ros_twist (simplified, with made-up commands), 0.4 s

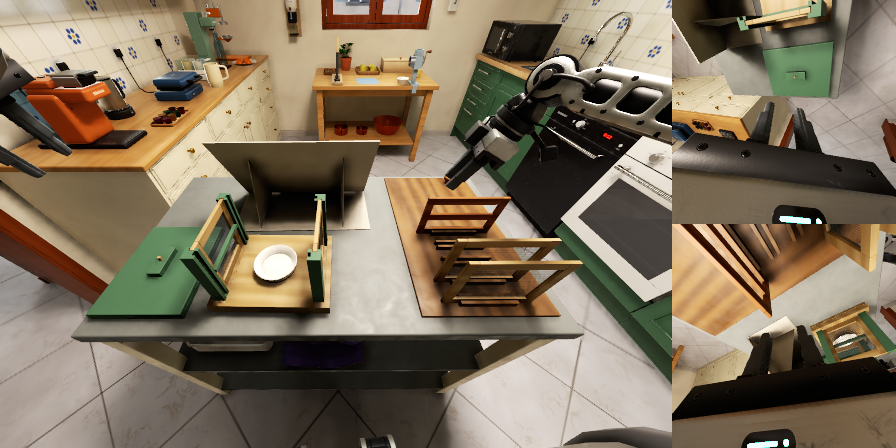R 517 -307 220, 13 39 -91, -91 41 5, 36. L 407 331 368, 36 11 -93, -85 45 -27, 28. Base. Head -5 46. Camera 120 -8 505, 70 -7 -71, -9 -100 0

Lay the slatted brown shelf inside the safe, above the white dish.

right_twist: {linear: {x: 0.041, y: -0.205, z: -0.048}, angular: {x: 0.18, y: -0.13, z: 0.61}}
right_gripper: {position: 0.036}
left_twist: {linear: {x: 0.000, y: 0.000, z: 0.000}, angular: {x: 0.00, y: 0.00, z: 0.00}}
left_gripper: {position: 0.028}
cmd_vel: {linear: {x: 0.000, y: 0.000}, angular: {z: 0.000}}
head: {pan: 0.00, tilt: 0.00}
